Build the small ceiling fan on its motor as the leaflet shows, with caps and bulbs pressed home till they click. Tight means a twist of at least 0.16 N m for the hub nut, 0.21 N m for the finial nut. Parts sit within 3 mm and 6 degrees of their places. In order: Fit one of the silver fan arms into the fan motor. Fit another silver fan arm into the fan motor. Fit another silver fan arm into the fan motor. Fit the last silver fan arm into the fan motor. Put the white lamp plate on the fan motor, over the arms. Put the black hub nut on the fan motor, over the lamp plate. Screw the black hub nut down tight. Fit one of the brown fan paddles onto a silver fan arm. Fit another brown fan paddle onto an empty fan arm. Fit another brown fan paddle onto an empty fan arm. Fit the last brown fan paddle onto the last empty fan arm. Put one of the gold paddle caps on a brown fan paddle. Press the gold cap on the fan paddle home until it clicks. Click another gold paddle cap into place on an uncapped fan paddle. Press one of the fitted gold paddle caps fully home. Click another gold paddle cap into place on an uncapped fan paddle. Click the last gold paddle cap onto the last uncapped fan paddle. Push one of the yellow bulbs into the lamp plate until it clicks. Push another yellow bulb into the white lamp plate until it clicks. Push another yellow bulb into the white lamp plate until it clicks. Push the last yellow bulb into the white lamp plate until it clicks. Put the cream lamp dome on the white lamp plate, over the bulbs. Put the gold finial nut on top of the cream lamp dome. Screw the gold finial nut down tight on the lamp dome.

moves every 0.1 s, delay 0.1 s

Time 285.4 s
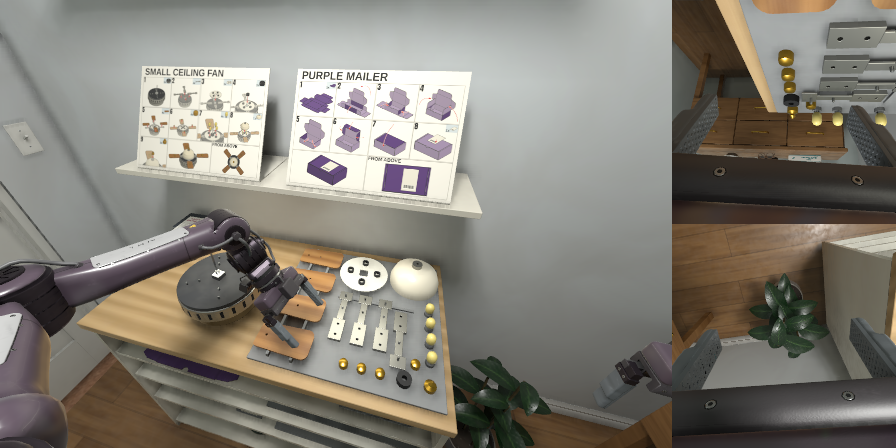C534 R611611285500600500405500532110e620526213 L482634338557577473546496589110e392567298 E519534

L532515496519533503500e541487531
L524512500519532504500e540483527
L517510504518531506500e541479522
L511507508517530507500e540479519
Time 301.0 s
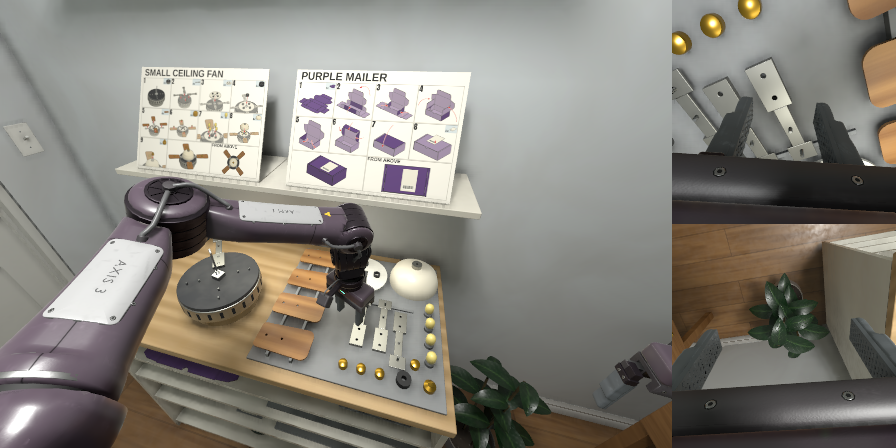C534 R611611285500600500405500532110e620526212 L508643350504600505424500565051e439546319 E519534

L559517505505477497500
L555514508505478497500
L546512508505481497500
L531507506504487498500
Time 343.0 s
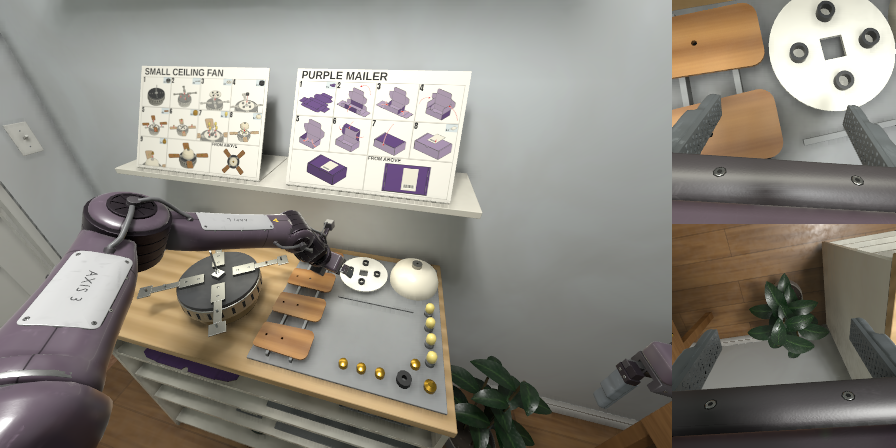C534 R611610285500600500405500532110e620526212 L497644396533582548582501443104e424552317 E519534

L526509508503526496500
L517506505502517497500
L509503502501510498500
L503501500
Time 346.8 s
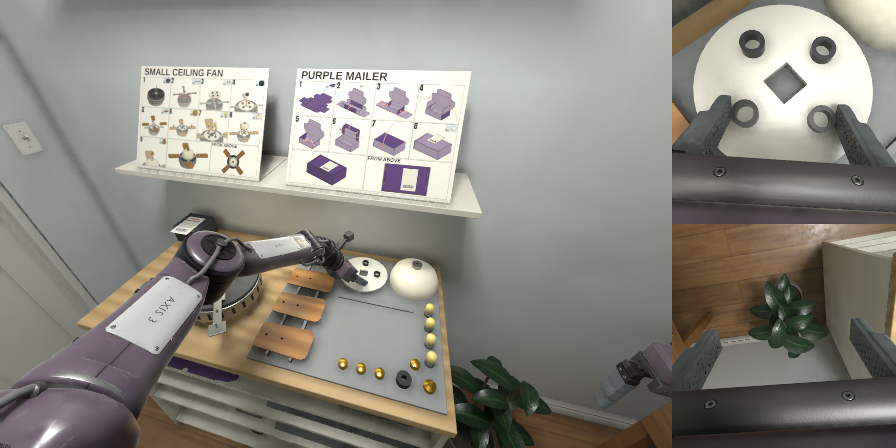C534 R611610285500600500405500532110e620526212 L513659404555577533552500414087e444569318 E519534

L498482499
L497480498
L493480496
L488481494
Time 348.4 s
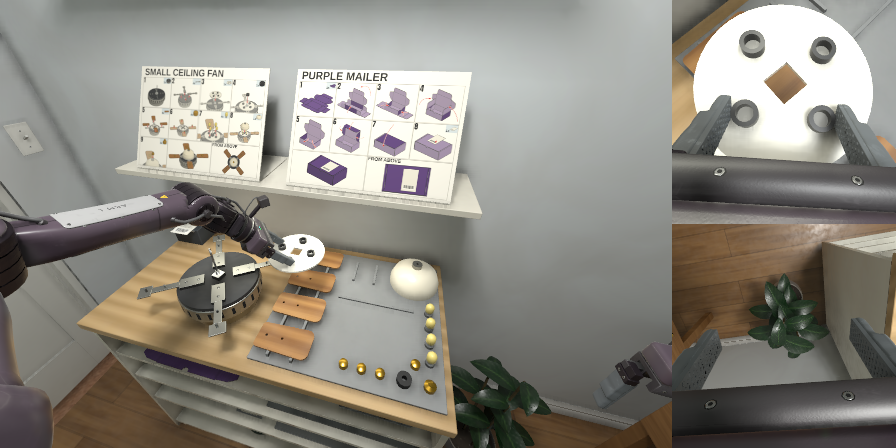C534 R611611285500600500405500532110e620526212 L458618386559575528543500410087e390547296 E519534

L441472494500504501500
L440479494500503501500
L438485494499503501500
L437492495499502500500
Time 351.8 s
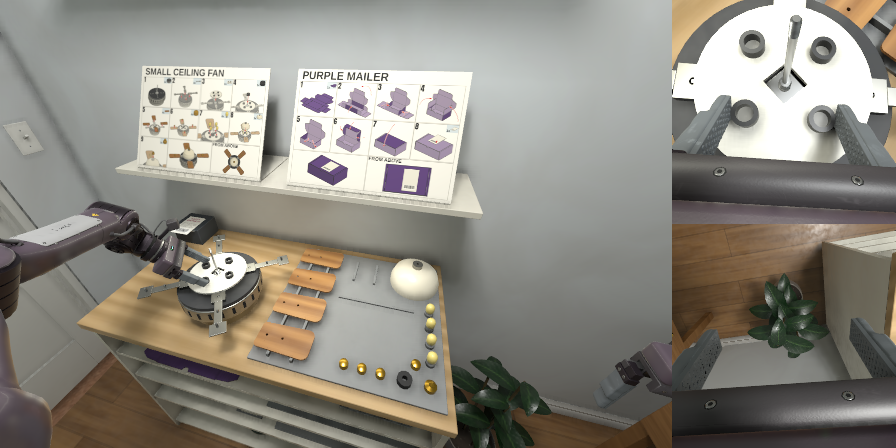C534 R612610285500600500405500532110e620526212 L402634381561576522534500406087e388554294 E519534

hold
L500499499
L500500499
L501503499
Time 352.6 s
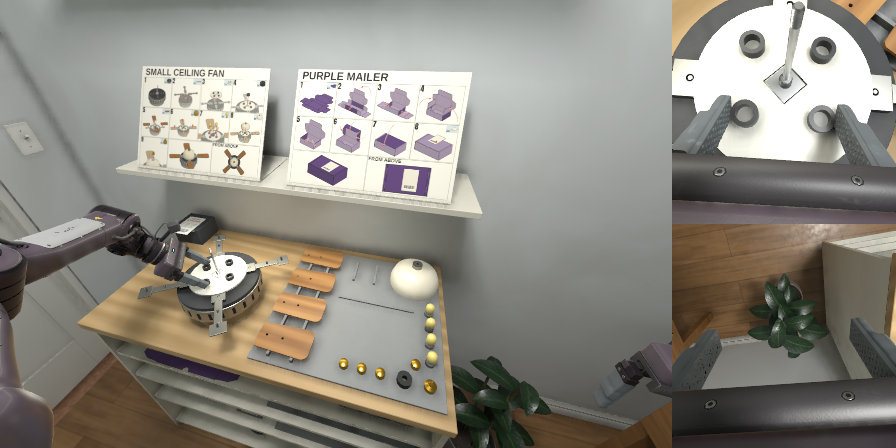C534 R611611285500600500405500532110e620526213 L401636382561576522534500406087e389555295 E519534

L501500498500500500517
hold
hold
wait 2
L500500499
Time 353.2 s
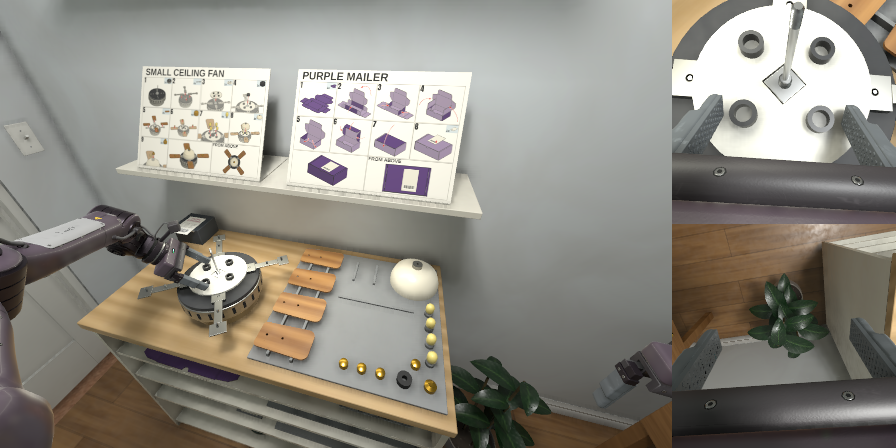C534 R611611285500600500405500532110e620526213 L401636382561576522534500406104e389555295 E519534

L500499499
L500494499
L500488499
L501483498
L502481498500500501500
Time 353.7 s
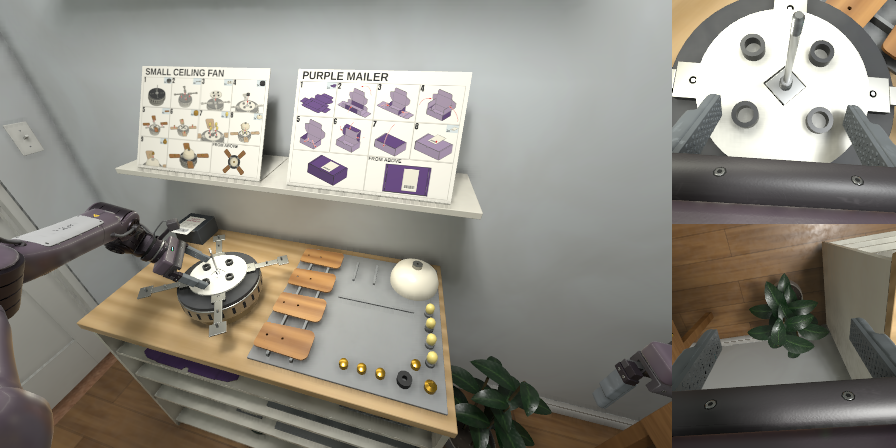C534 R612611285500600500405500532110e620526212 L401634382561576522534500406104e388554294 E519534

L506480498
L511480498499499501500
L522480499499498502500
L535481499499497504500
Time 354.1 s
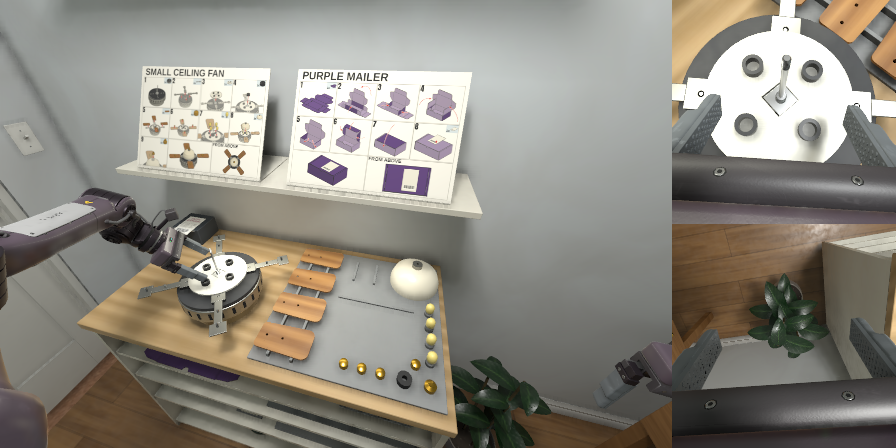C534 R611610285500600500405500532110e620526213 L403627382560577522534500406104e387550293 E519534

L549485498498495505500
L559490497497494506500
L563496492497494507500
L562502486497494507500
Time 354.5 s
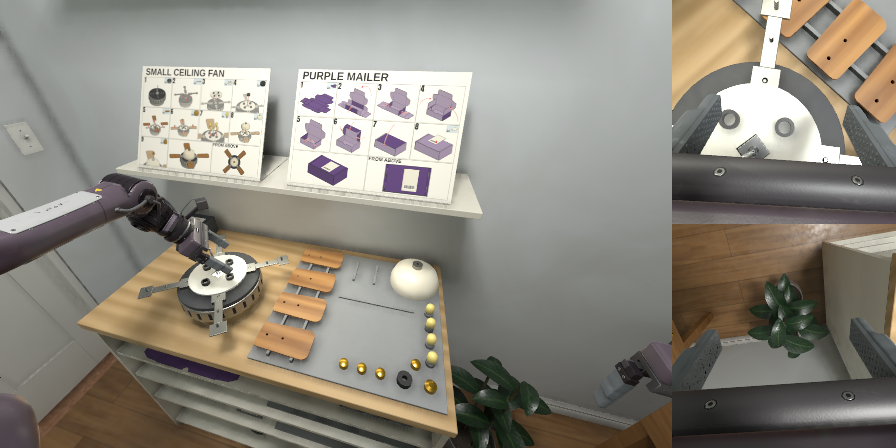C534 R612610285500600500405500532110e620526213 L424620382552582523541500409104e385549290 E519534

L560507479497494506500
L558510475497495506500
L557512472496495506500e515493517
L556514470496494507500e521492522
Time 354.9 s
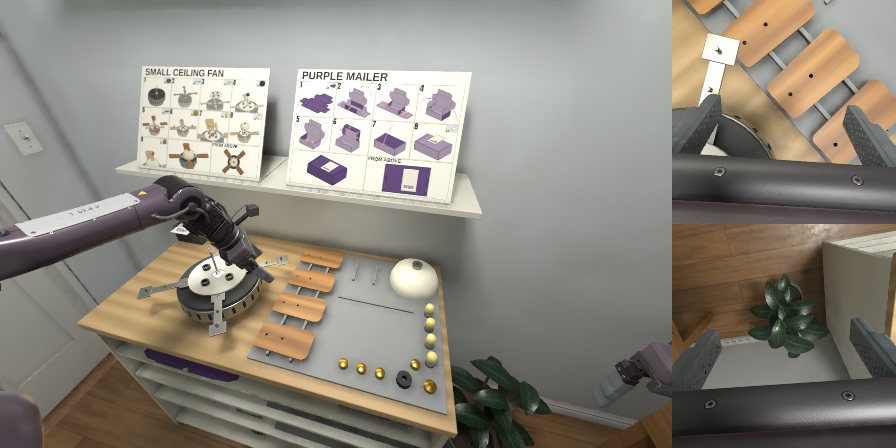C534 R611611285500600500405500532110e620526213 L451623374541588523549500413104e386549292 E519534

L554515469496494507500e526493525
L554516467495495506500e532496528
L553517466495495506500e539497530
L552517466495494506500e546497530
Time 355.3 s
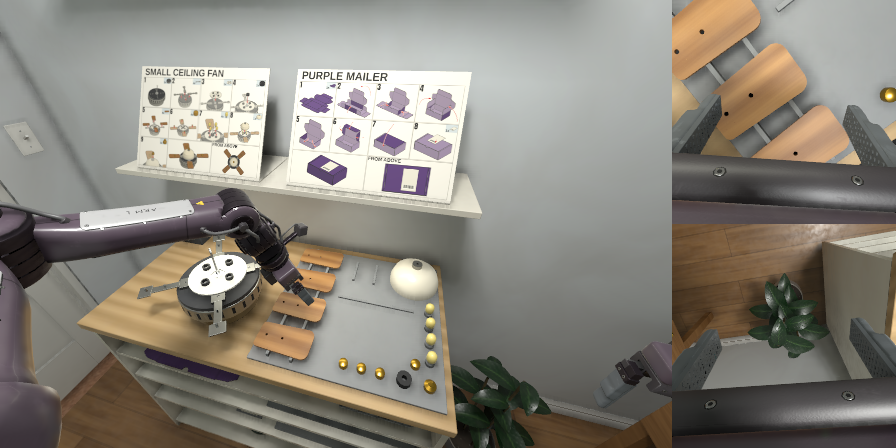C534 R611610285500600500405500532110e620526213 L475630361530593520556500417104e397546303 E519534

L551517466495494506500e553499529
L551517465495494507500e557502526
L552516465495494506500e564505522
L551517465494494506500e566507516
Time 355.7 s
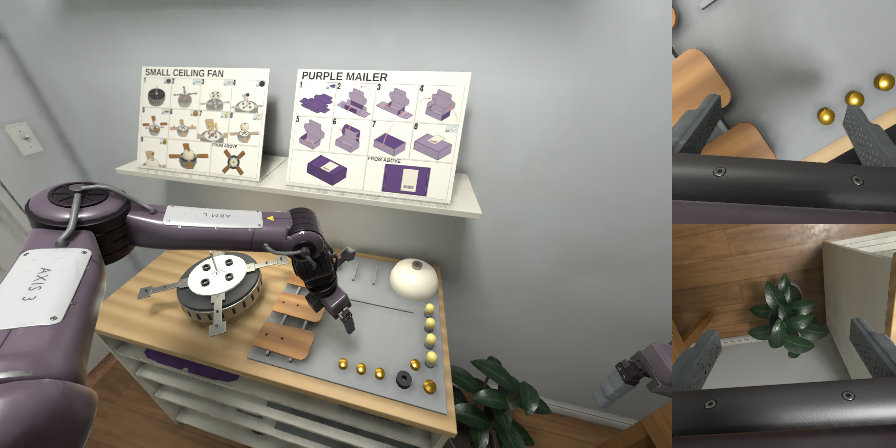C534 R611611285500600500405500532110e620526213 L499638346518597515564500423104e419545315 E519534

L551516465494493507500
L550516465494493507500
L547515466494493506500
L541514470494494505500
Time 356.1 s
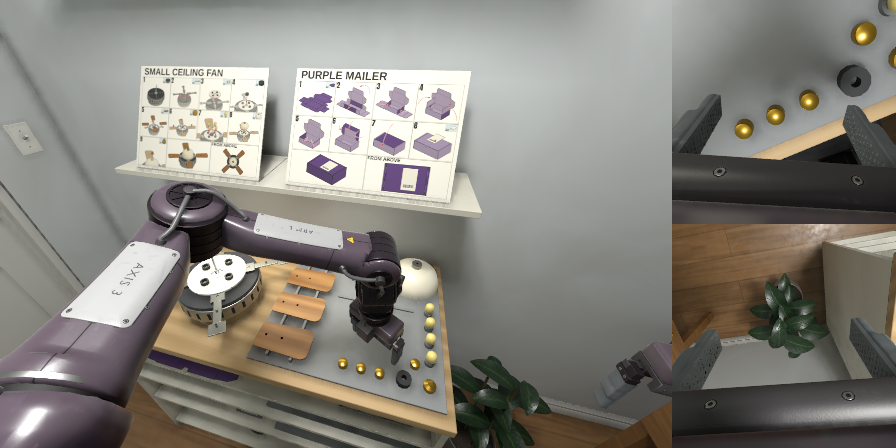C534 R611610285500600500405500532110e619526212 L521645331507600507571500430104e448549319 E519534

L528510478495496503500
L517505486497497502500
L506501494
L501500498
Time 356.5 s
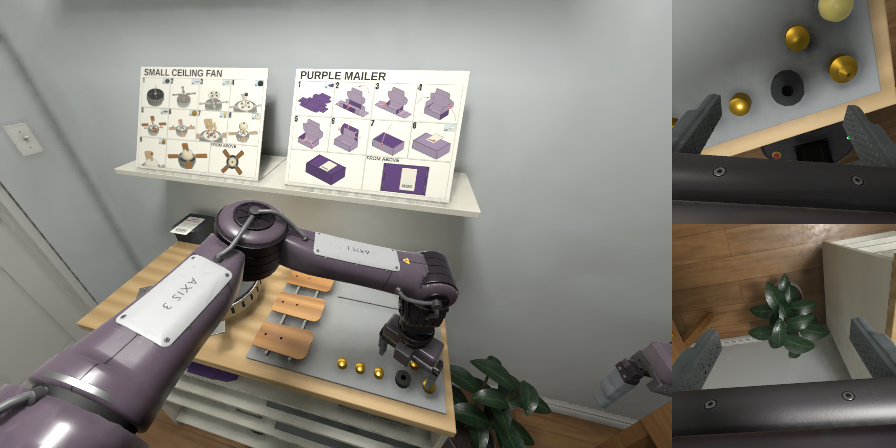C534 R611610285500600500405500532110e619526213 L535650321500600500576500435104e466554316 E519534

hold
hold
hold
hold
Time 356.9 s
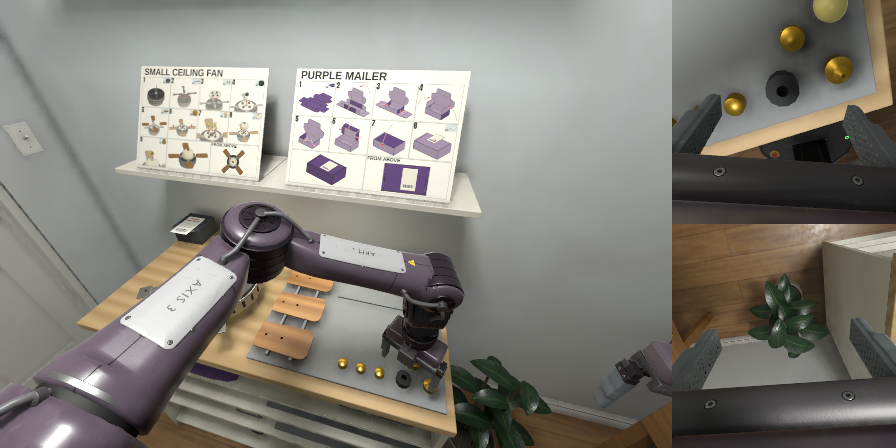C534 R611610285500600500405500532110e619526213 L536650321500600500576500436104e467554316 E519534

L497500500
hold
L497499500
hold
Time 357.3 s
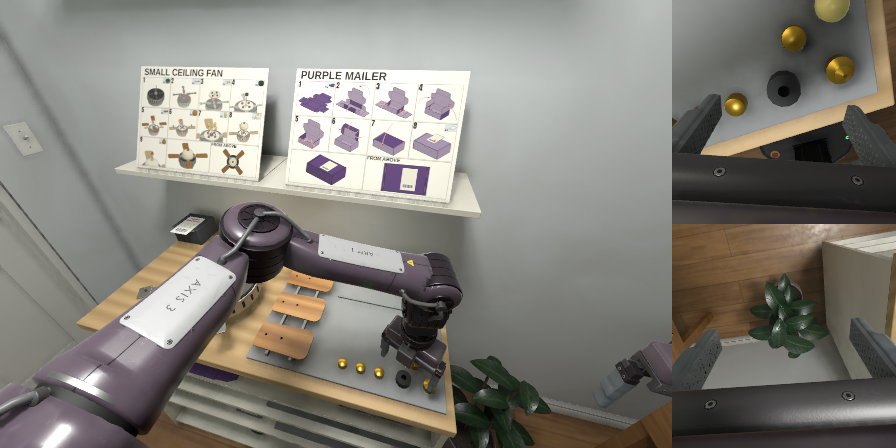C534 R611610285500600500405500532110e619526213 L536650321500600500576500435104e467554316 E519534

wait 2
L499500499500500500460
L499500499500500500460
L498499499500500500460
L498499499500500500460
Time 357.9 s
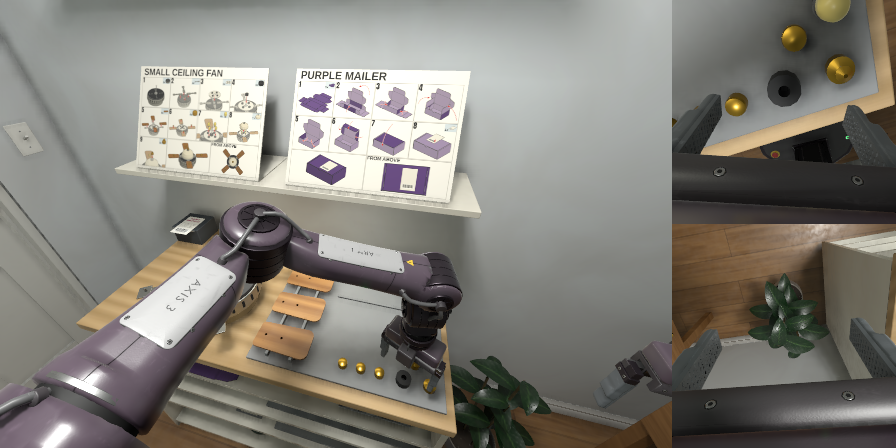C534 R611610285500600500405500532110e619526213 L535650321500600500576500435100e467554316 E519534

L499499499500500500468
hold
hold
hold
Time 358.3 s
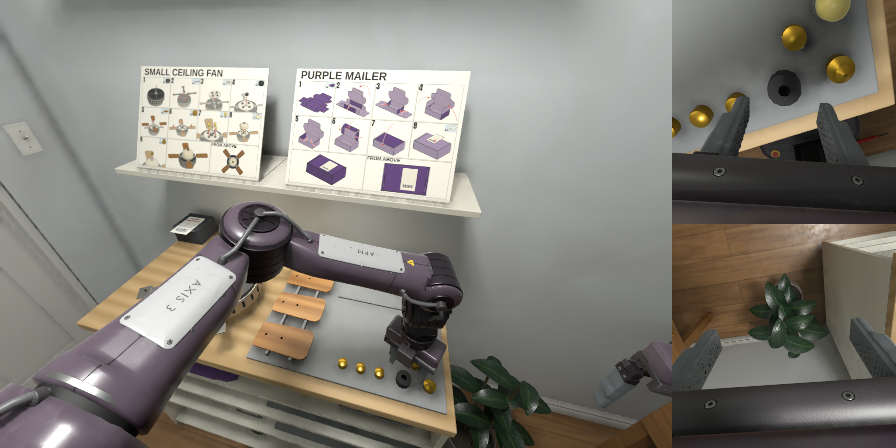C534 R611610285500600500405500532110e619526213 L535650321500600500576500435054e467554316 E519534

L499502500
L499508500
L499515499
L499520499
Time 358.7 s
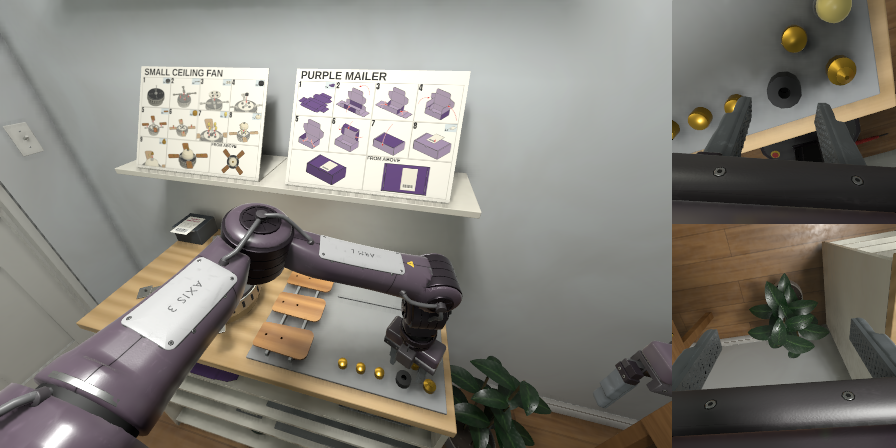C534 R611610285500600500405500532110e619526213 L536652321500600500576500435054e467555316 E519534

L499521499
L499518500
L498512500
hold
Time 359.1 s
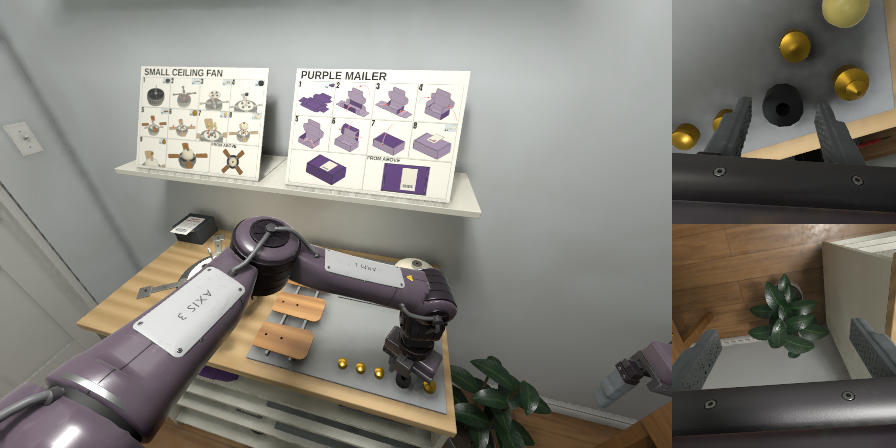C534 R611610285500600500405500532110e619526213 L536661321499600500576500435054e469560315 E519534

L499500499
hold
hold
L499499499500500499460
L499499499500500499460
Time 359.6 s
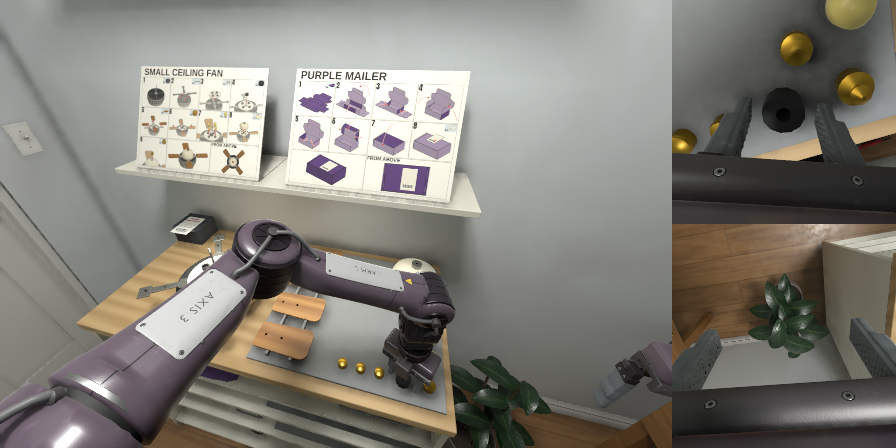C534 R611610285500600500405500532110e619526213 L536662321500600500576500435054e469561315 E519534

L498499499500500500460
hold
L499499500500500500460
L499500500500500500467
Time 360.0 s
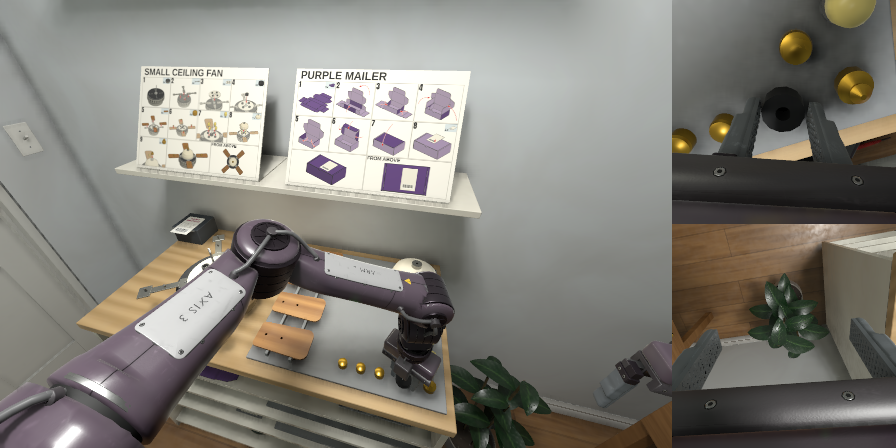C534 R611610285500600500405500532110e619526213 L536662321500600500576500435033e469561315 E519534

hold
hold
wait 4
L498494499
L498488499500499500500
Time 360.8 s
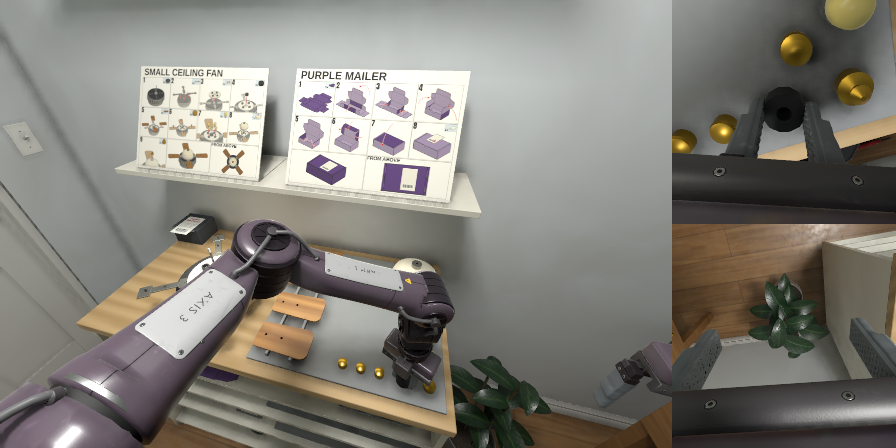C534 R611610285500600500405500532110e619526213 L536662321500600500576500435032e469561315 E519534

L498484500500498500500
L498482500500497500500
L496483500500494500500
L494486500500491500500e497492502
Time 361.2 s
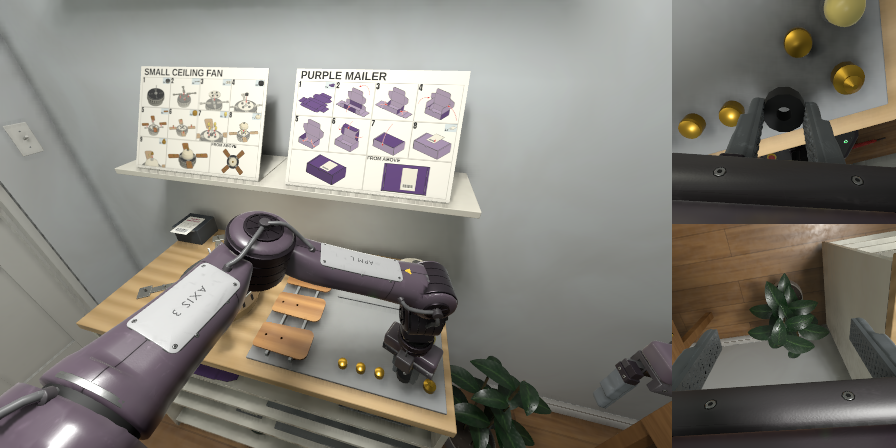C534 R611610285500600500405500532110e619526213 L535655321500600500579500439032e467558316 E519534

L493487500500488500500e497488502
L492487501500484500500e495488502
L490486502500480500500e494489501
L487485502500477500500e490486502
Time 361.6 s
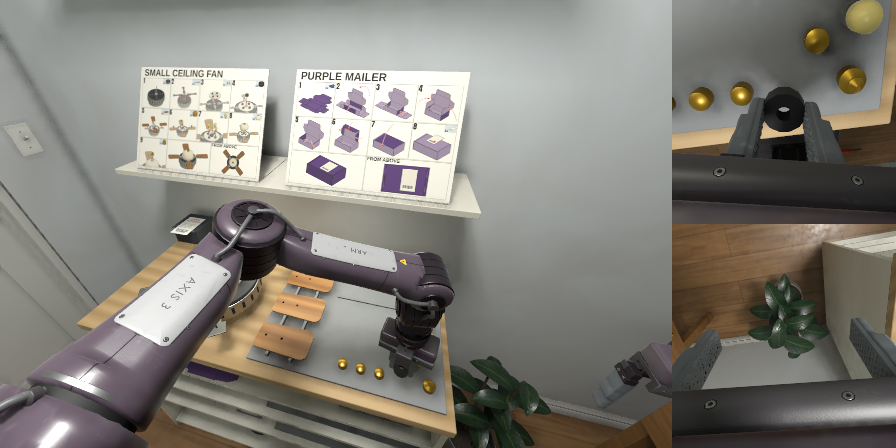C534 R611611285500600500405500532110e619526213 L533651322500600500588500453032e464554317 E519534

L483483503500472500500e487482502
L478481503499468500500e481485503
L472480505499466500500e474485503
L466480506500465500500e468484502
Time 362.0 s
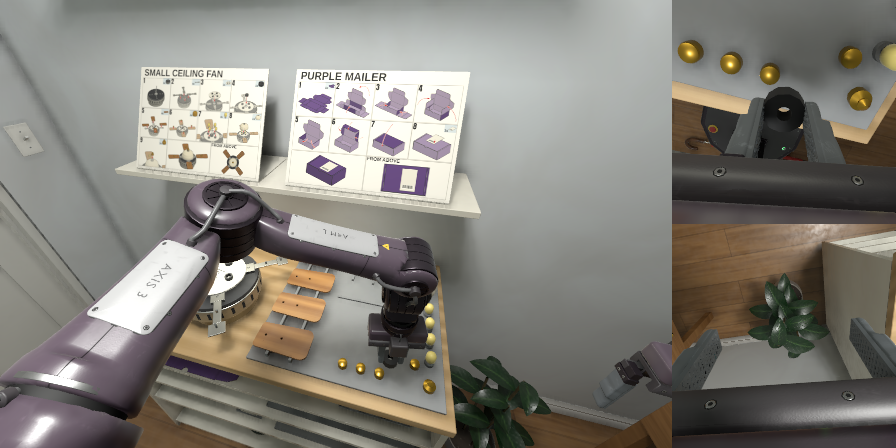C534 R611611285500600500405500532110e619526213 L524642323500600499600500500032e457547318 E519534

L460479507500464500500e465480499
L455478508499464500500e459482497
L450478509499465500500e455485494
L446478509500465501500e453482489
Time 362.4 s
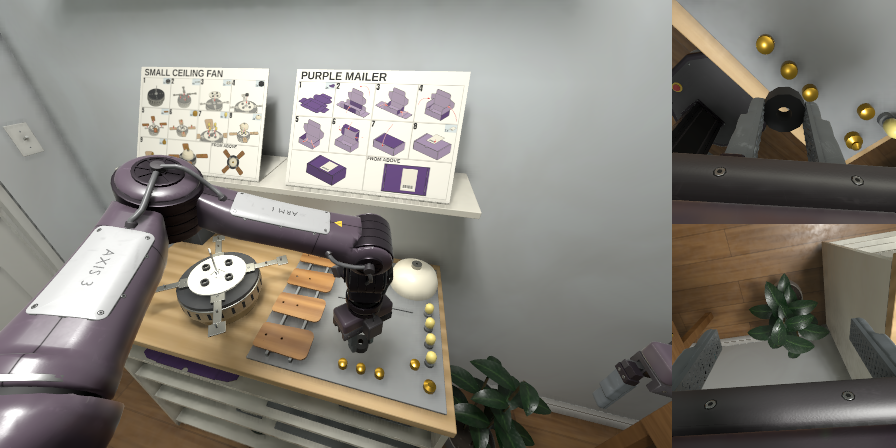C534 R611611285500600500405500532110e619526213 L507633327501600499585499553032e440539318 E519534

L444479509500465501500e452488486
L445481509500465501500e453491483
L445483509500465500500e455492479
L445483509500465500500e457498478
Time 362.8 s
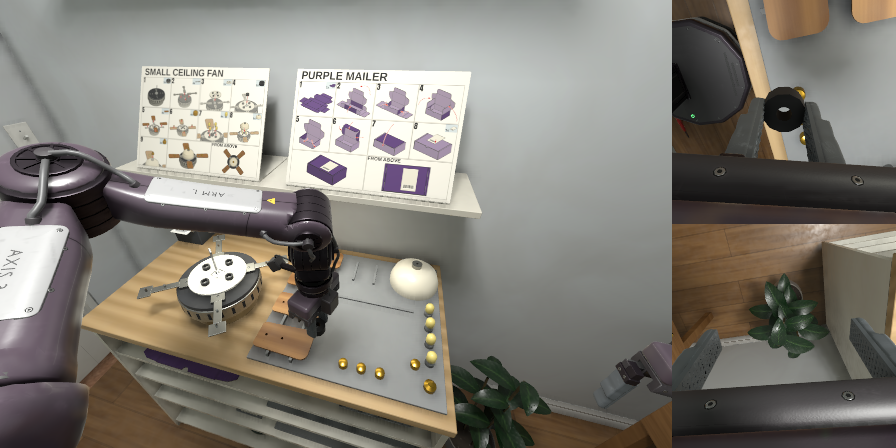C534 R611610285500600500405500532110e620526212 L483624331501600500546500589032e418532311 E519534

L448485508500468501500e462502479
L454489506500472501500e472498480
L467492504500479501500e482497485
L481495502500488501500
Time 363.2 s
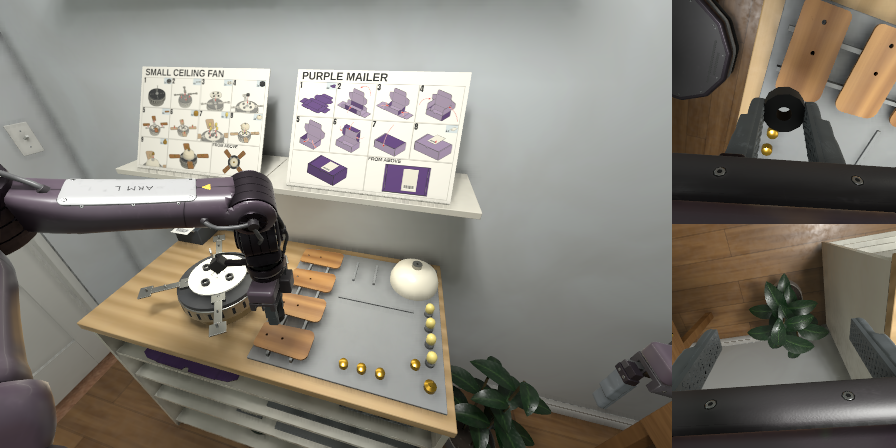C534 R611611285500600500405500532110e620526213 L462619335501600500500500600032e400532301 E519534

L492498501500495501500
L498499500
L500499499500500500500
hold
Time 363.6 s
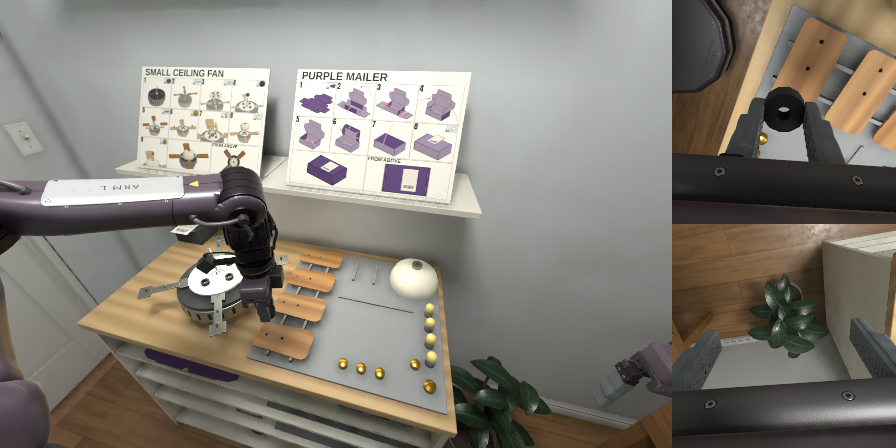C534 R611611285500600500405500532110e620526213 L458618335500600500493500600032e397532298 E519534

L499499499
hold
B501503499
B503511497
B505522494
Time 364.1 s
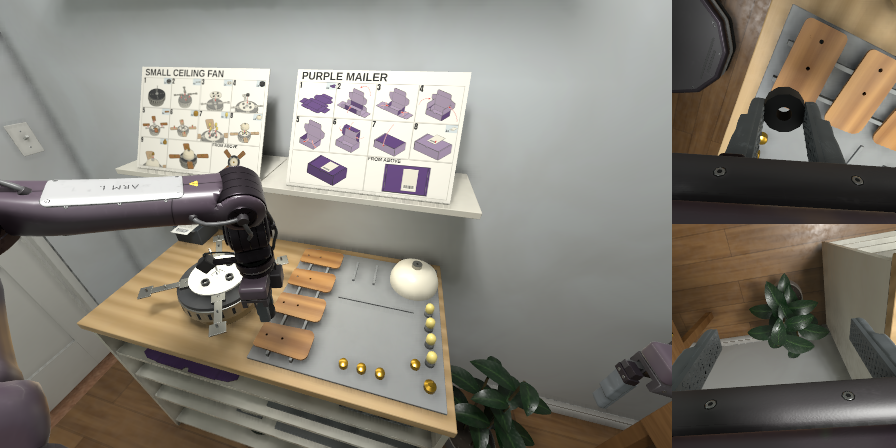C534 R611611285500600500405500532110e620526213 L458618335500600500493500600032e396532299 E519534

B508533491
B511543488
B514550486
B515556485
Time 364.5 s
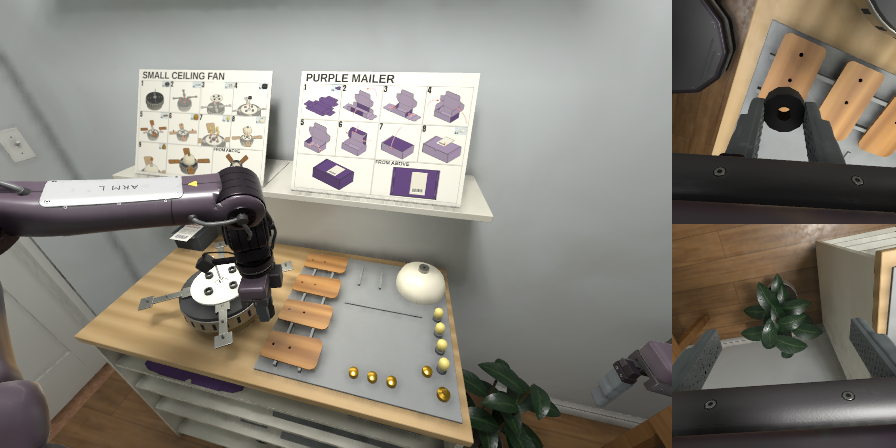C534 R610611285500600500405500532110e618526214 L457618336500600500493500600032e395533299 E519534

B516559484
B516560483
B516558483
B515554484
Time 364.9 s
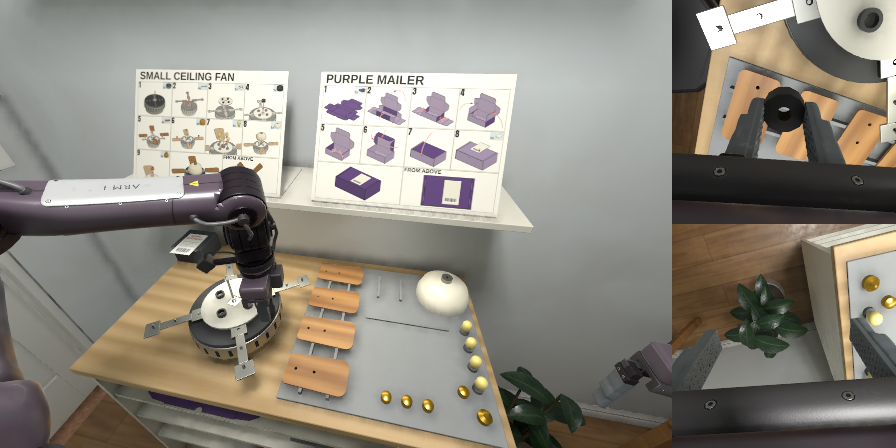C534 R611611285500600500405500532110e620526213 L458618335500600500493500600032e397532298 E519534

B513549486
B510542489
B508532491
B506521494
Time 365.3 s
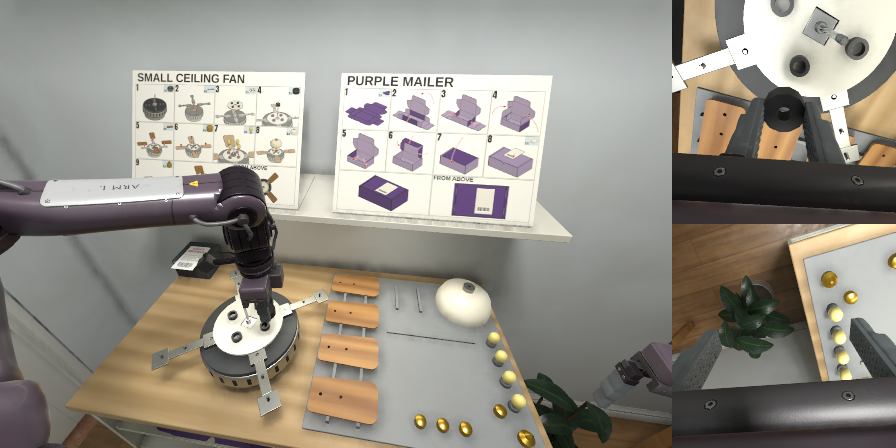C534 R612610284500600500405500532110e621526212 L459618335500600500493500600032e398532298 E519534

B503510497
hold
hold
hold
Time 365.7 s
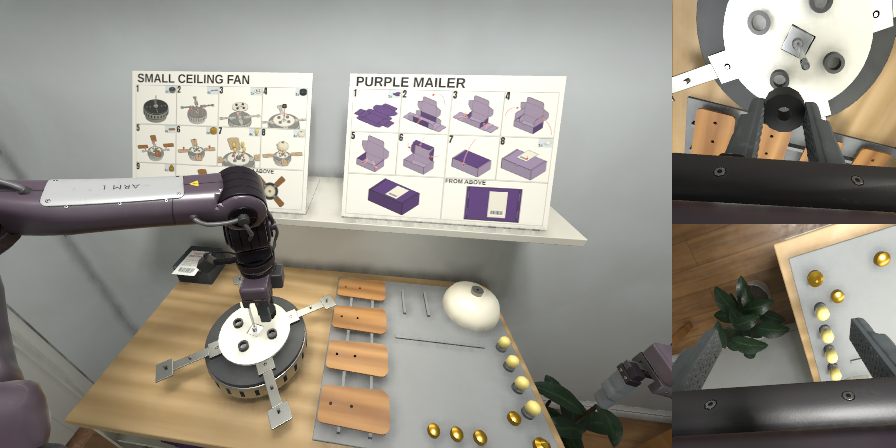C534 R612610284500600500405500532110e621526212 L459618335500600500493500600032e398532298 E519534

hold
hold
hold
hold
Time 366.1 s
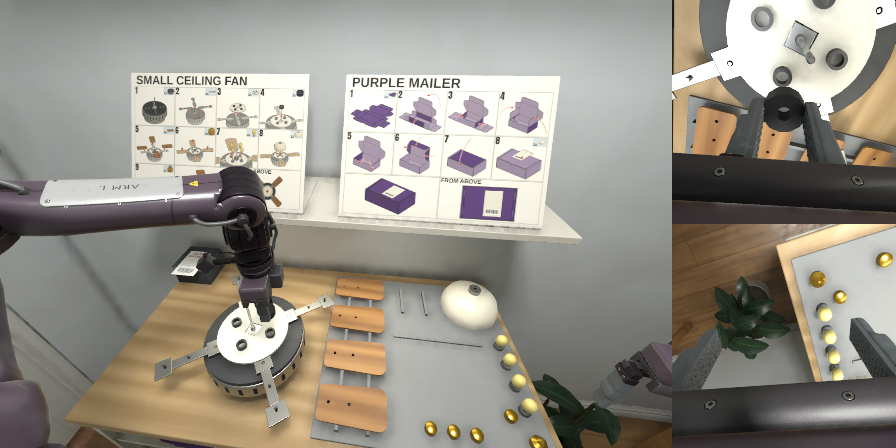C534 R611611285500600500405500532110e620526213 L458618335500600500493500600032e397532298 E519534

hold
L499496499500497500500
L497493500500493500500
L494489502500487500500
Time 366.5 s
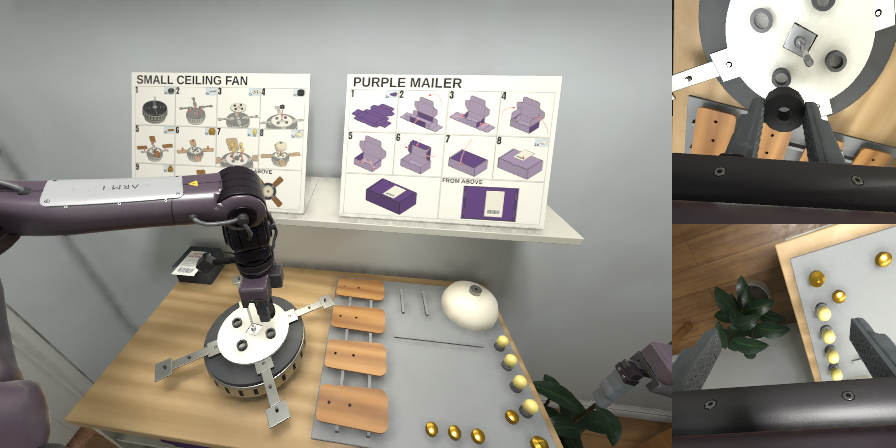C534 R611611285500600500405500532110e620526213 L458617335500600500491500600032e397532298 E519534

L491485504501482500500e497494495
L487485506500481500500e497490493
L485487506500482500500e498493494
L486491505500486500500
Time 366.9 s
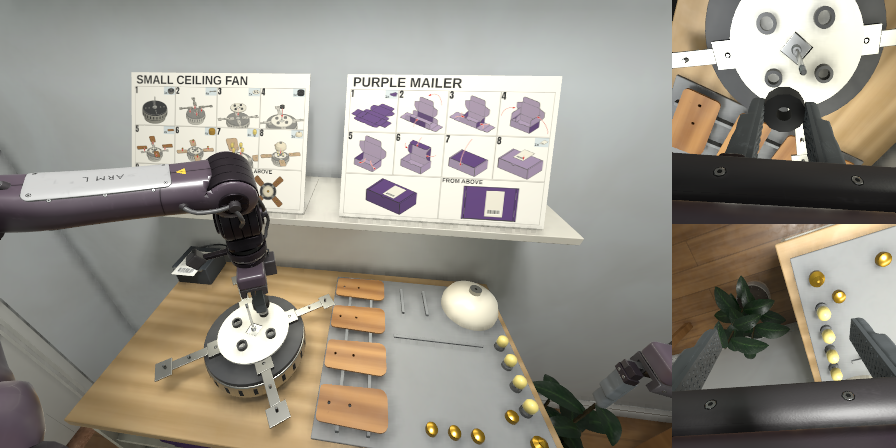C534 R611611285500600500405500532110e620526213 L454612337500600500468500595032e395530296 E519534

L488495503500491500500
L493498501
hold
hold
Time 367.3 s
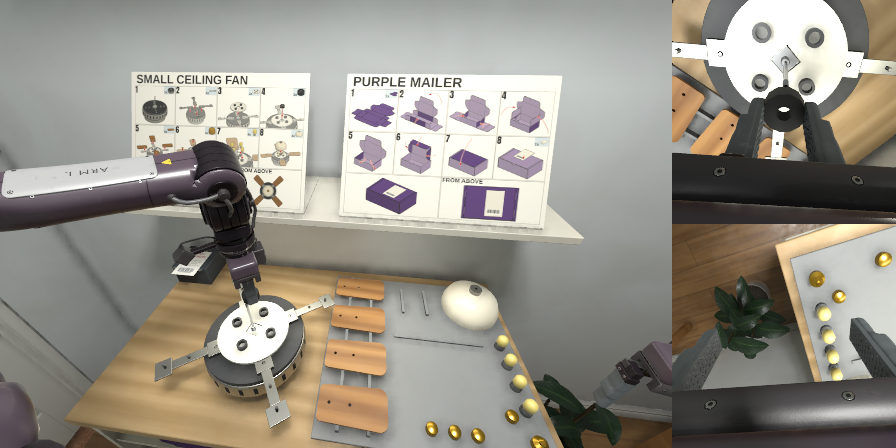C534 R611610285500600500405500532110e620526213 L450609339500600500454500589032e393530294 E519534

hold
hold
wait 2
L500500499
hold
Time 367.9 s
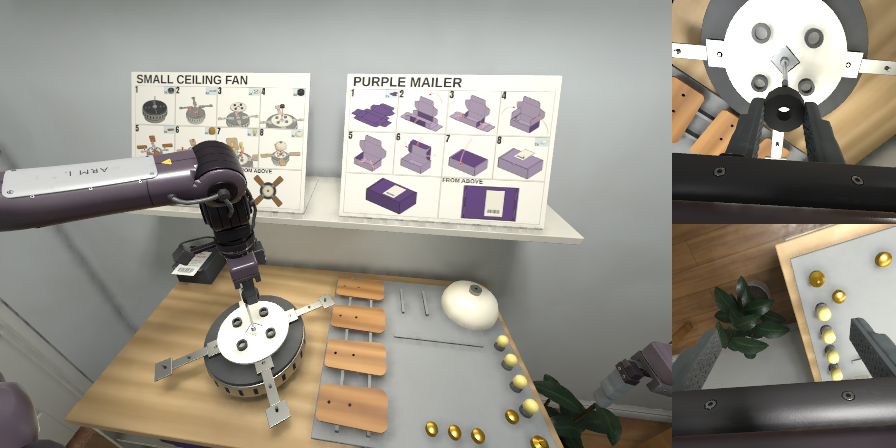C534 R611610285500600500405500532110e620526213 L450609339500600500454500589032e393530294 E519534

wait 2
L495501496500499500500
L491504494
L492512495
L495519497
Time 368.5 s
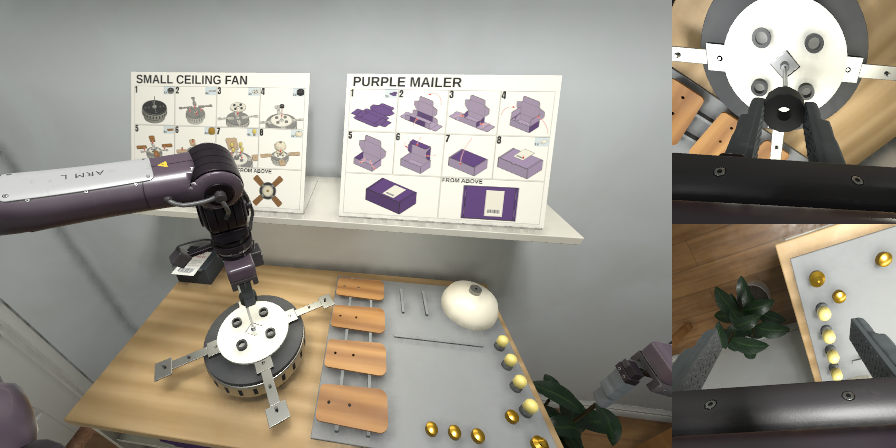C534 R611610285500600500405500532110e620526213 L448610338500600500453500588032e391532293 E519534

L498523498
L500524499e502504505
L500525499e503503505
L500524499e503504505
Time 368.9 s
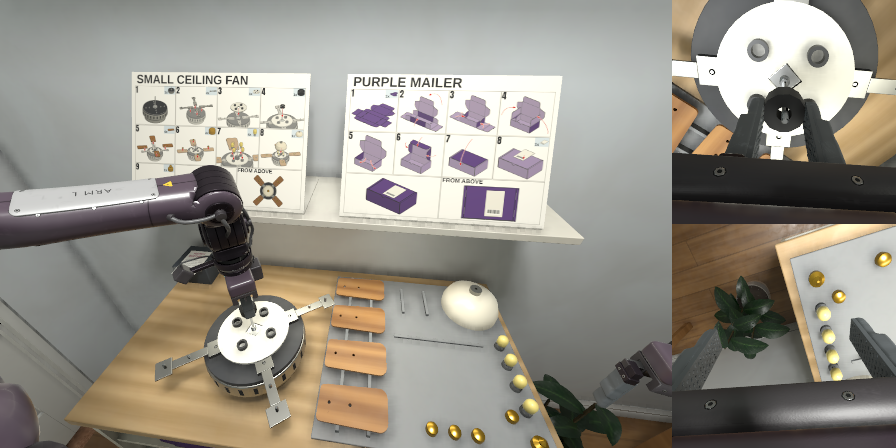C534 R611611285500600500405500532110e620526213 L447620338500600500453500588032e391535293 E519534

L499523498
L499519499
L499512499
hold
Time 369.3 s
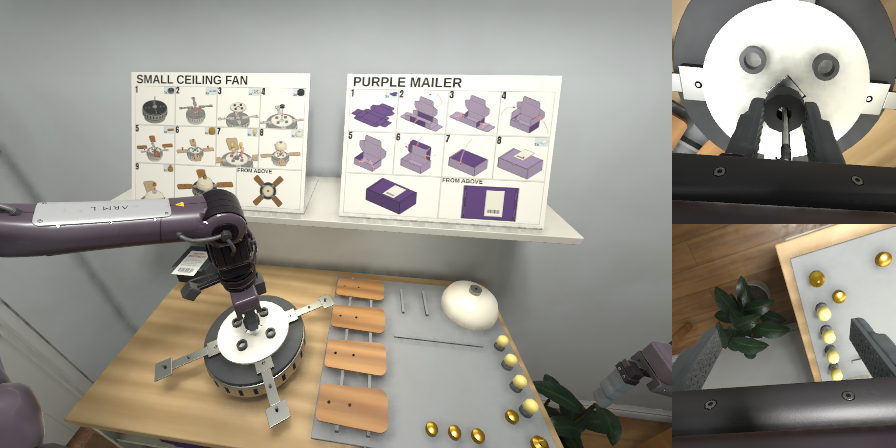C534 R611610285500600500405500532110e620526213 L447631338500600500453500588032e392537295 E519534

hold
hold
hold
L500500499
L500501500
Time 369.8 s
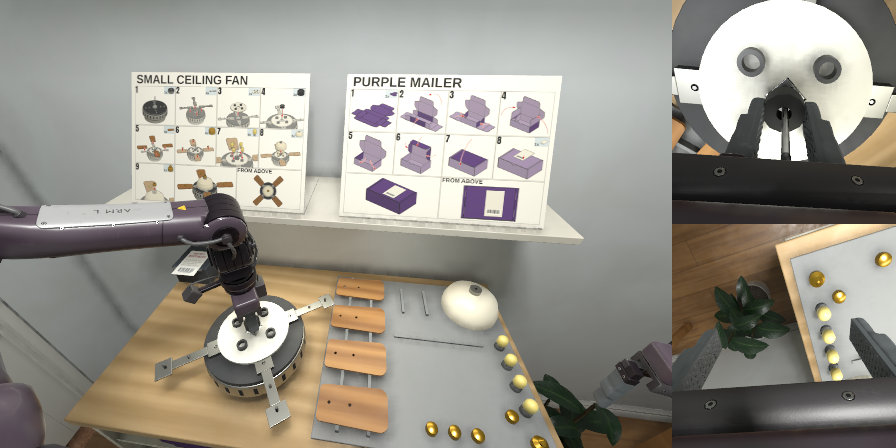C534 R611610285500600500405500532110e620526213 L447632338500600500453500588032e392538295 E519534

L500503500
L500504499
L499505498e501506503
L500505499e499507502
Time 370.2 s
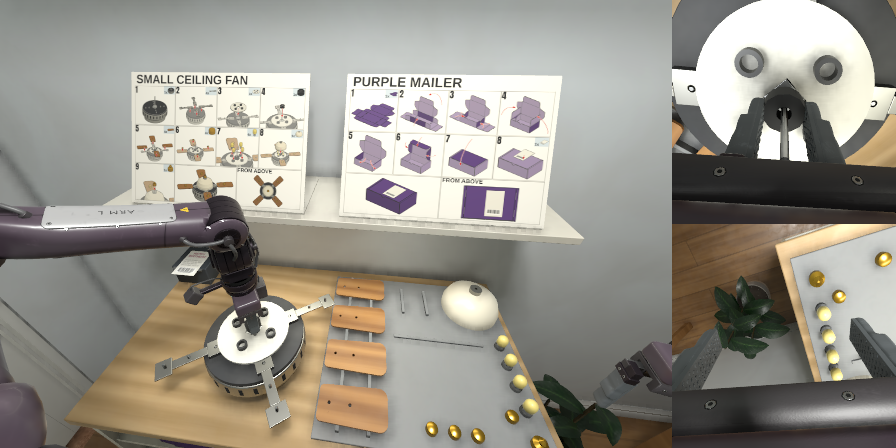C534 R611610285500600500405500532110e620526213 L447633338500600500453500588032e392538296 E519534

Le500505502
L500501499
hold
hold
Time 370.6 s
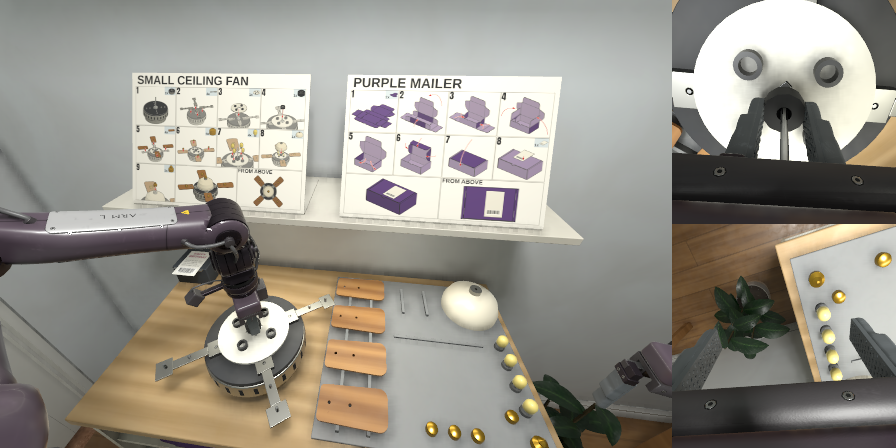C534 R611611285500600500405500532110e620526213 L447634338500600500453500588032e392540296 E519534

L500501499500523499500
L500501499500546499500
L500501499500553499500
L500501499500554500500
